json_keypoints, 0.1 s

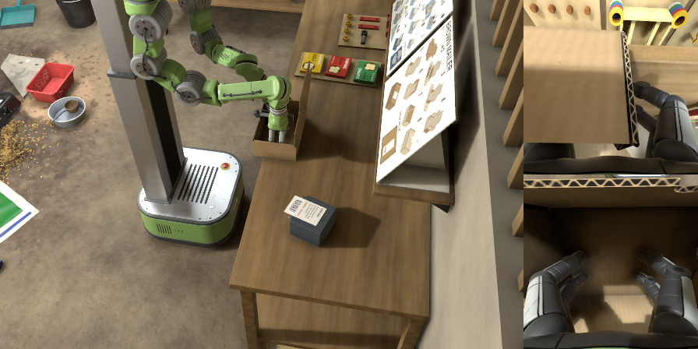R 481 -189 817, 1 1 -100, -1 100 1, 71, tips 18 -43 146, 18 44 146, -18 43 146, -18 -45 146. L 480 -37 823, 58 1 -82, -2 100 0, 13, tips 18 15 127, 18 -14 126, -18 -12 125, -18 14 127. Base. Camera 760 -1583 2286, -16 63 -76, 98 20 -4
{"right": {"points": [479.5, -190.0, 937.3, 481.0, -235.1, 817.1, 480.3, -143.7, 817.5], "thumb": [18.5, -43.3, 146.2], "index": [18.4, 44.1, 146.4], "middle": [-18.4, 43.2, 146.2], "ring": [-18.4, -45.4, 146.2]}, "left": {"points": [410.5, -37.5, 921.0, 479.4, -20.0, 822.9, 479.9, -53.3, 822.9], "thumb": [18.4, 15.0, 126.7], "index": [18.4, -14.4, 126.3], "middle": [-18.4, -12.3, 124.8], "ring": [-18.4, 14.4, 126.8]}, "base": [0.0, 0.0, 0.000]}

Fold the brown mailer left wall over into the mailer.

{"right": {"points": [476.9, -191.1, 925.9, 477.8, -236.3, 805.9, 476.8, -145.7, 805.9], "thumb": [18.5, -45.2, 146.2], "index": [18.4, 41.6, 147.2], "middle": [-18.4, 42.7, 145.9], "ring": [-18.4, -39.3, 147.2]}, "left": {"points": [410.6, -35.4, 921.6, 479.4, -24.0, 823.4, 479.7, -44.0, 823.3], "thumb": [18.4, 10.6, 123.9], "index": [18.4, -6.6, 121.9], "middle": [-18.4, -2.0, 120.0], "ring": [-18.4, 2.6, 120.0]}}
